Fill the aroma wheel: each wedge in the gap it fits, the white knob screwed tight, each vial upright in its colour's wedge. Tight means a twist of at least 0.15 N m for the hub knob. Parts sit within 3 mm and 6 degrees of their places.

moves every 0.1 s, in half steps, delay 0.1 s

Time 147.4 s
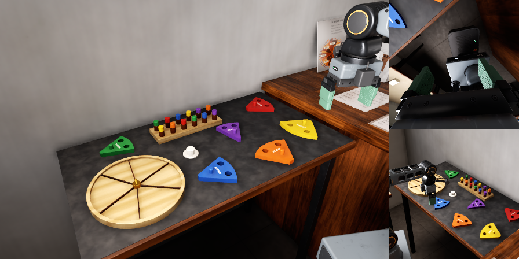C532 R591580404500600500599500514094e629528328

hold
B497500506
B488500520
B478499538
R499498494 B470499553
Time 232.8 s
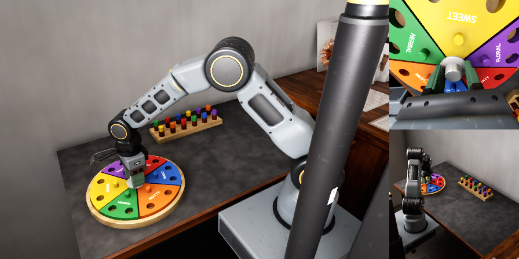C532 R449645412500600500436500577042e517549393

R500500500500382500500
R500500500500380500500
R500500500500380500500
R500500500500382500495
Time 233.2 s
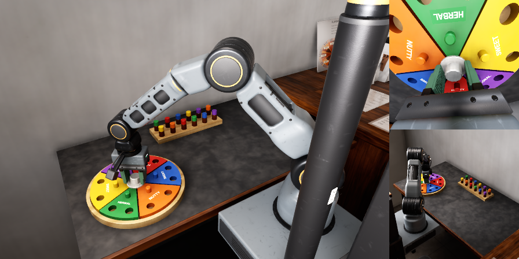C532 R449645412500600500400500499042e517549393

R500498500500382500500
R500498500500390502500
R500500500500432502500
R502500500500476500500
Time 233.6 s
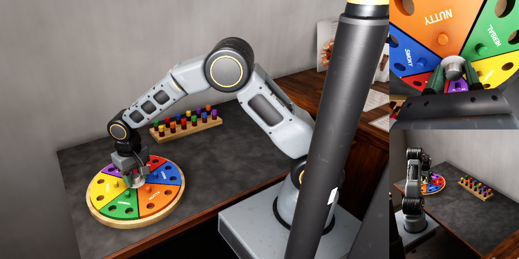C532 R449645412500600500436500423041e517549393

R502500500500496500495
R500500500
R500500500500500500495
hold
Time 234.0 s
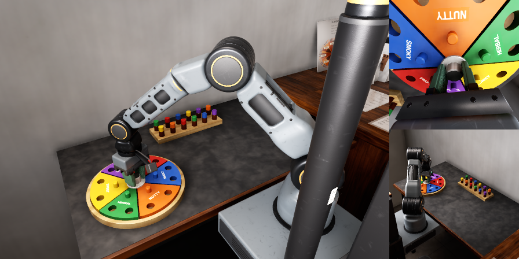C532 R449645412500600500445500416032e518549393

R500500500500500500495
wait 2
R500500500500550500500
R500500500500600500500
R500500500500616500500
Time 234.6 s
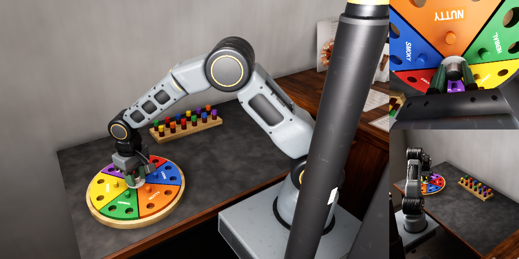C532 R449645412500600500434500425031e517549393

R500500500500618500500
R500500500500618500500
R498500500500618500500
R498500500500618500500
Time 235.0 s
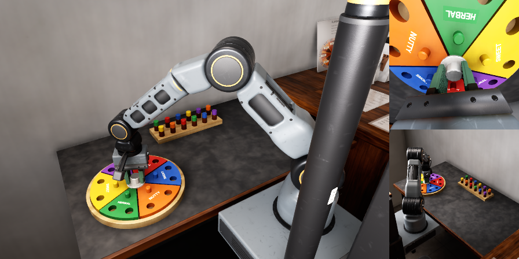C532 R449645412500600500400500503031e518548393

R498500500500618500500
R498500500500618500500
R498500500500618500500
R498500500500618500500
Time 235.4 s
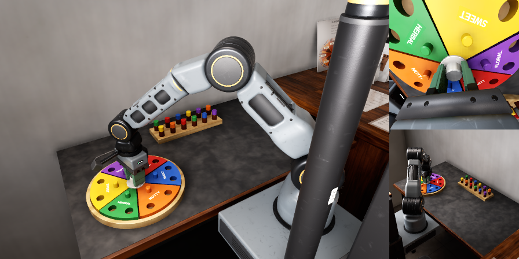C532 R449645412500600500439500579031e517549393

R498500500500620500500
R498500502500620500500
R498500502500618500500
R498500502500618500500
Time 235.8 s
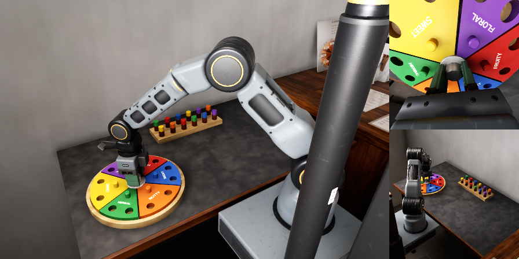C532 R449645412500600500524500597031e517549393

R498500502500618500500
R498500502500618500500
R498500502500618500500
R498500502500618500500
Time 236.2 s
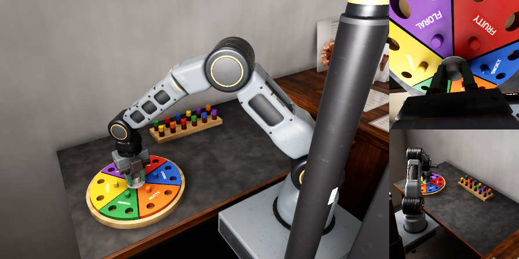C532 R449645412500600500590500544031e517549393

R498500502500618500500
R498500502500620500500
R500500502500620500500
R500500502500618498500
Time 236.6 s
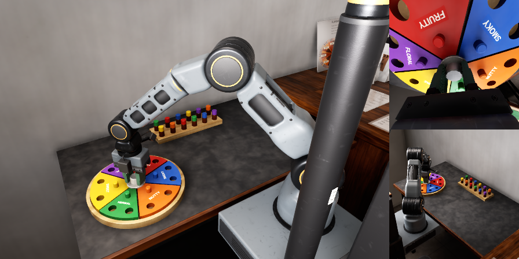C532 R449645412500600500591500458031e517549393

R500500502500618498500
R500500502500618500500
R500500502500610500514
R500500502500570500511
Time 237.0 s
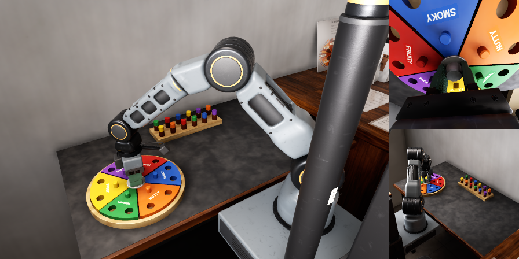C532 R449645412500600500525500403031e517549393

hold
R500500500
R500500498500492500500
R500500498500452500500
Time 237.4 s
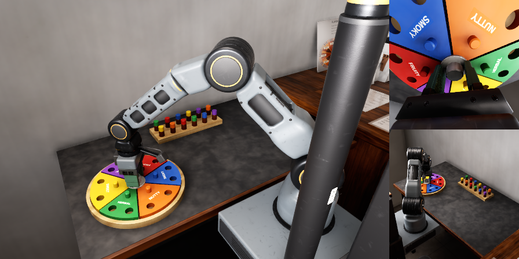C532 R449645412500600500494500400042e517549393

R500500500500408500500
R500500500500386500500
R502500500500384500500
R502500500500384500500
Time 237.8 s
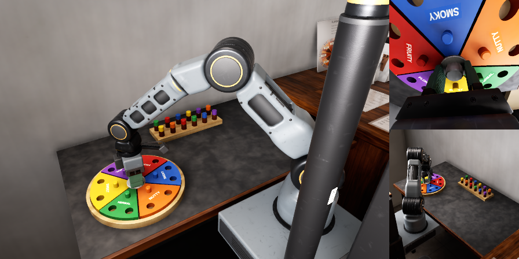C532 R449645412500600500549500413042e517549393

R500500500500384500500
R500500500500382500500
R500500500500382500500
R500500500500384500500
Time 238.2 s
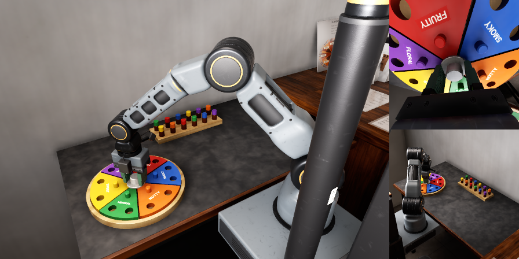C532 R449645412500600500598500481042e517549393

R500500500500384500495
R500500500500384500500
R500500500498392500500
R500500502500432500500
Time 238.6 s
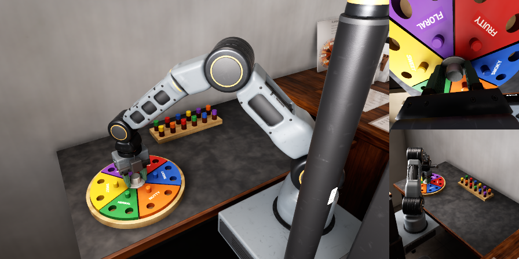C532 R449645412500600500578500563042e517549393

R500500502500474500495
hold
R500498500500502500495
R500500500500502500500
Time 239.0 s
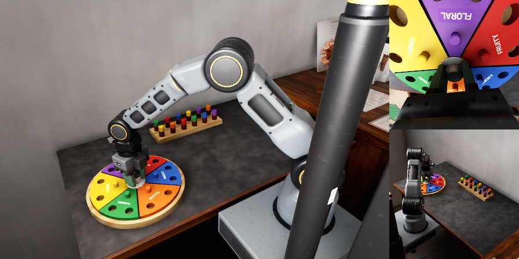C532 R449645412500600500554500584032e517549393

R500500500500500500495
hold
R500500500500508500500
R500500500500548500500
R500500500500590500500
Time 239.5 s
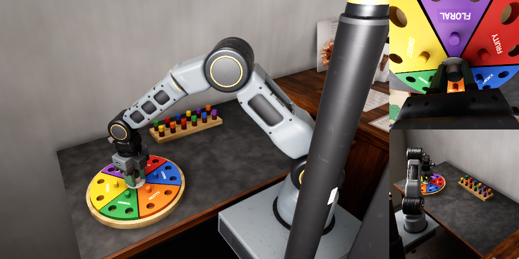C532 R449645412500600500557500582031e517549393

R500500500500610500500
R500500500500614500500
R500500498500616500500
R500500498500616498500
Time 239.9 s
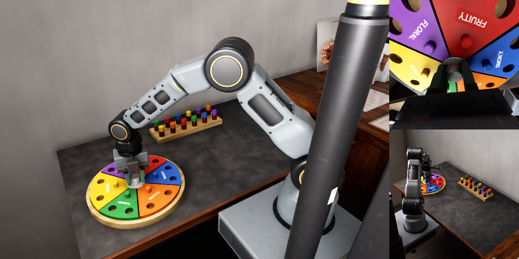C532 R449645412500600500598500521031e517549393

R498500498500614498500
R498500500500614500500
R498500500500614500500
R496500497500606500500
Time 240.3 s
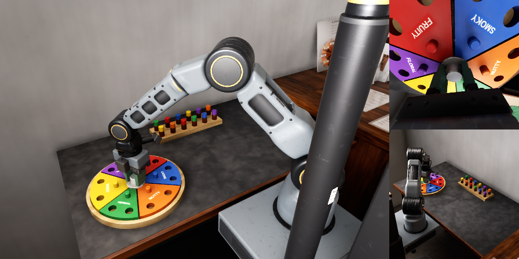C532 R449645412500600500580500440031e517549393

R498500500500568500500
R498500502500526500500
R500500502
hold
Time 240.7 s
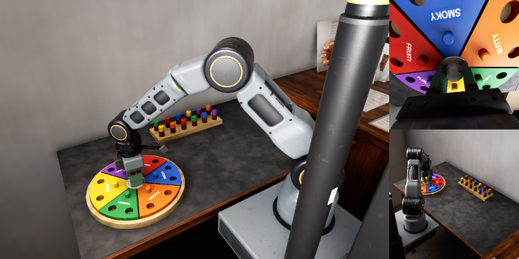C532 R449645412500600500541500409031e517549393

hold
R500500500500502500514
R500500502500502500511
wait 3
R500500500
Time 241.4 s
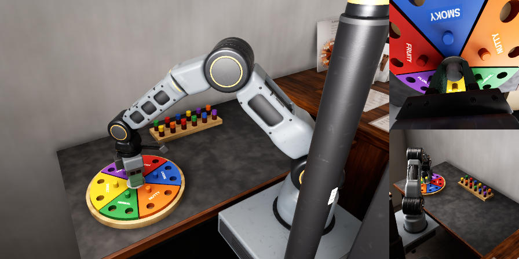C532 R449645412500600500540500408038e517549393

hold
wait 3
R500500498
hold
hold
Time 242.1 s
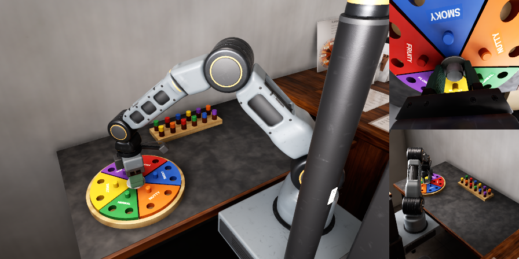C532 R449645412500600500540500408042e517549393

hold
R500484500500500500492
R502466502500498500500
R504444515500488500500
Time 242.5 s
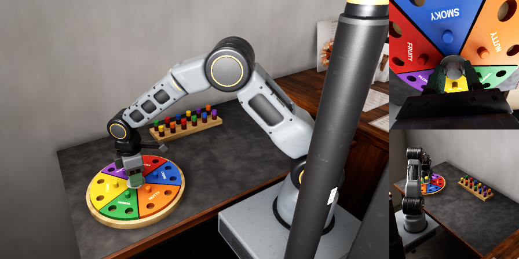C532 R449643412500600500540500408042e518548393

R507436533500476500500
R511450564500456500500
R515474589500438500500
R517492604500426500500
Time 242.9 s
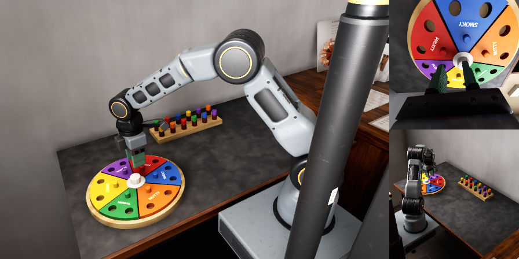C532 R451632422500600500562500421034e522545394

R521498606500422500500
R520500608500420500500
R520500608500420500500
R520500608500420500500
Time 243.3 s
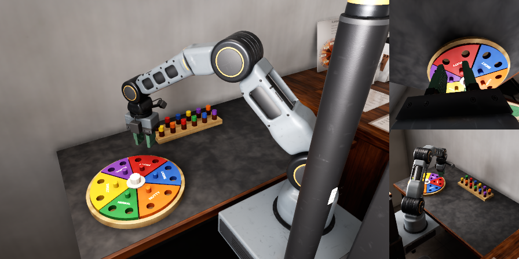C532 R455631445500600500595500468034e523548404

R520502608500422500500
R520502608502422500500
R519502606502422500500
R516506593500430500500
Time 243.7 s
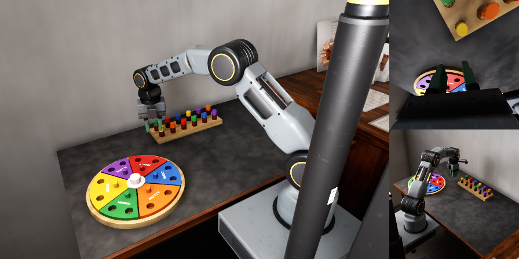C532 R459631468500600500597500526034e522555416

R515514575500444500500
R509520546502466500500
R503518519502484500500
R499512504
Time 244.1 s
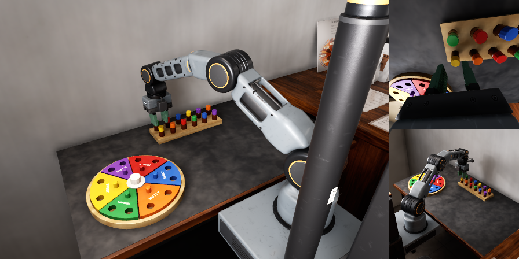C532 R462634482500600500582500557034e521564425

R500504500
hold
hold
R500500500
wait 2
R502516500
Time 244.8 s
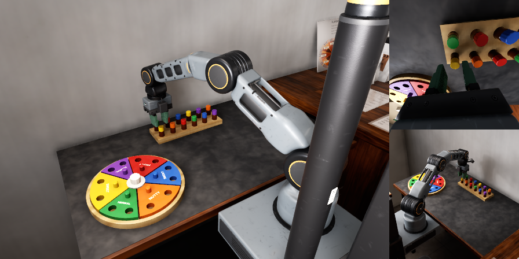C532 R462635482500600500581500558034e521565425

R504530501
R504534503
R502528502500500502466
R502518500
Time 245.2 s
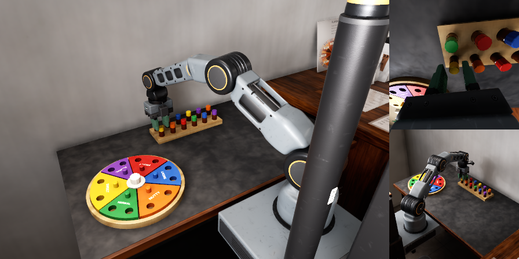C532 R462640482500600500581500558034e520566426

R500510498
hold
R500500500
hold
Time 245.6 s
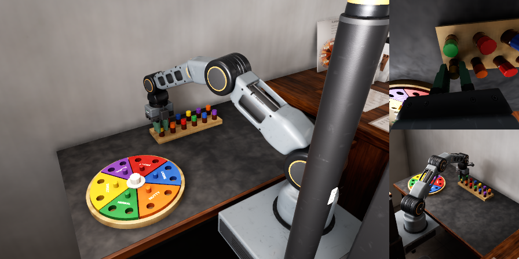C532 R462643482499600500581501558020e520567426

hold
hold
R500484500
R498466498
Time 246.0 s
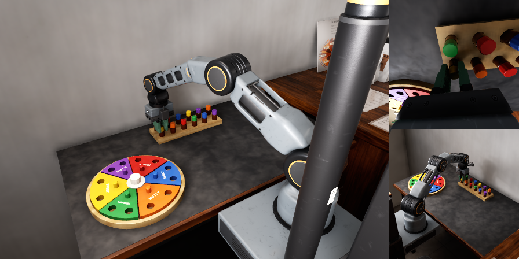C532 R463643482499600500581500558019e520567426

R492444487
R482434473500498500500
R467448449500496500500
R456472429500494500500
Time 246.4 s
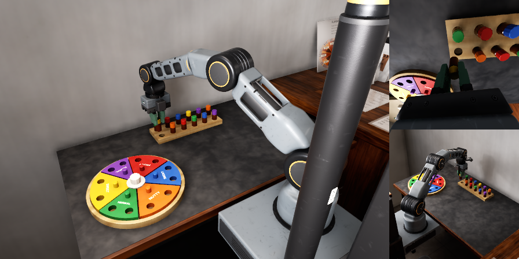C532 R460631478499600500581501559019e521563423

R448490415500494498500
R445496411498494500500
R445500411498494500500
R445500411500492500500
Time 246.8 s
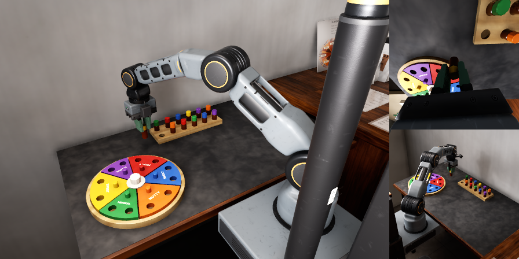C532 R448629460500600500578500563019e517559415

R445500411500492500500
R445500411500494500500
R445500411498494500500
R445500411498494502500
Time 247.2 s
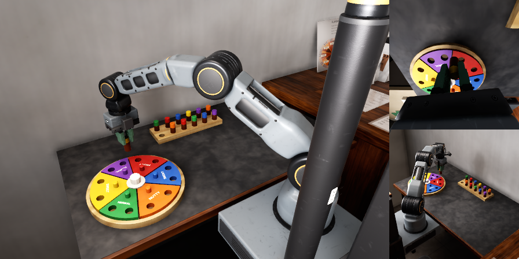C532 R437629440500600500575500566019e512559406

R445500411500494502500
R446504413500492500500
R453516424
R462530440500496500500
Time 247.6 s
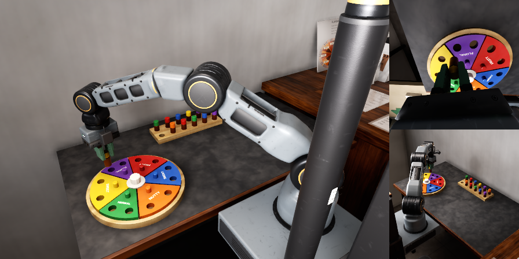C532 R425629421500600500571500570019e506564398

R477532462
R490526482500498502500
R497514495
hold
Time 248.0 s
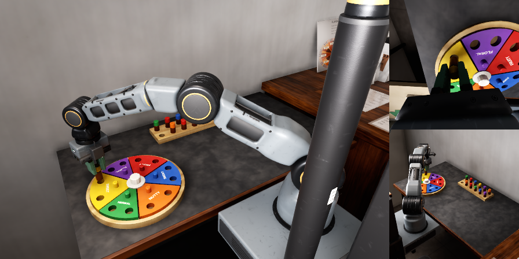C532 R421635414500600500570500571019e502569395

hold
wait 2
R502504500
R504510501
R502514500
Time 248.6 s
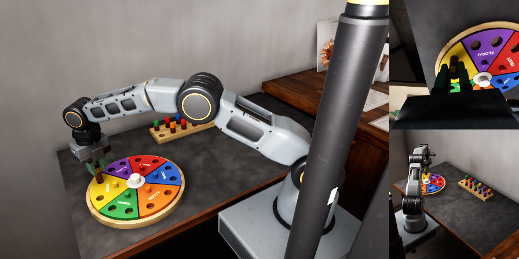C532 R421636414499600500570500571019e501569395

R500516500
R500516500
R502520500
R500514500
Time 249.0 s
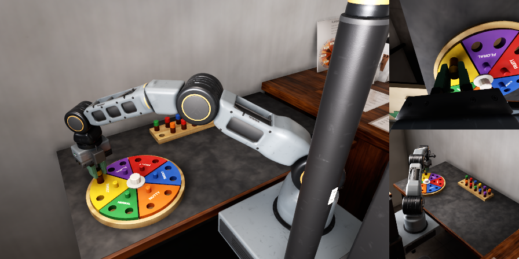C532 R421639414499600500570500571019e501570395

R500508500
R500504500
hold
hold
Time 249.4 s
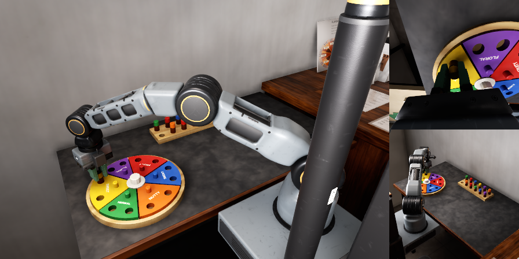C532 R421642414499600500570500571019e501570395

R500500500498500500514
R500500500498500500510
hold
hold
hold
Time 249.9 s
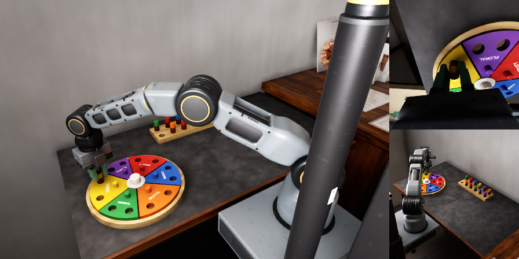C532 R421642414500600499570501571027e501570395

hold
hold
hold
R500484500
R502468502
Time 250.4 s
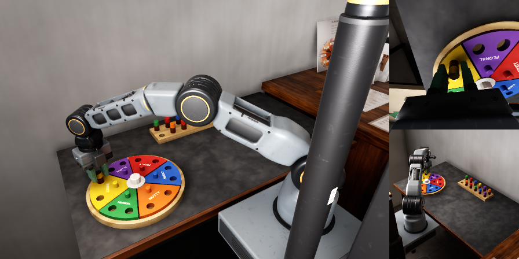C532 R421642414499600499570501571029e501570395

R508452513
R520448527500500500505
R535464550500502500500
R550486570
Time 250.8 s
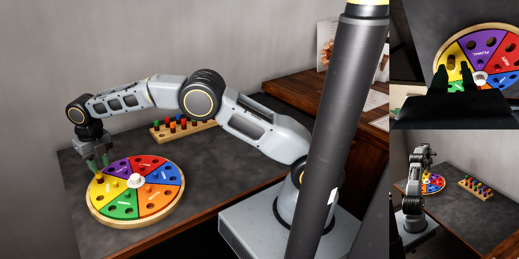C532 R423633417499600499570501572029e503566396

R559498582500502498500
R560498584500504498500
R562498584
R562500586502502500500
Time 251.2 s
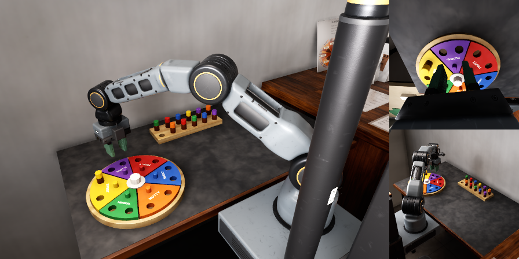C532 R434631433500600499572501570034e510560403

R562500586502502500500
R560498586500504500500
R560500584
R560500584500502500500
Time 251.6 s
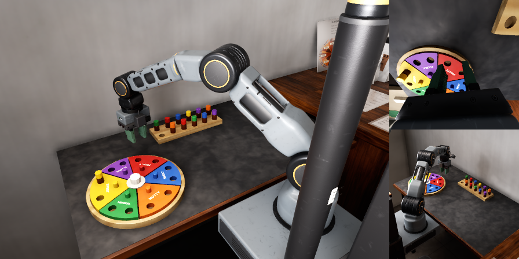C532 R448631452500600500573501568034e517556410

R562500586502502500500
R562500586502504498500
R560500586500504498500
R558502584
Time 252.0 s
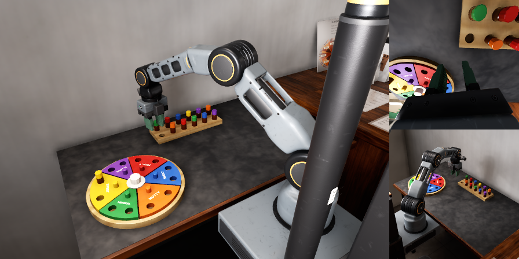C532 R461631471500600500574500567034e523556418

R552508572500502500500
R542512559
R525518536
R512518516
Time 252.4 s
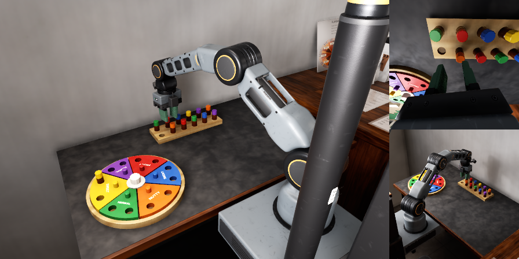C532 R472632487500600499575501566034e526560426

R503512505
hold
hold
hold
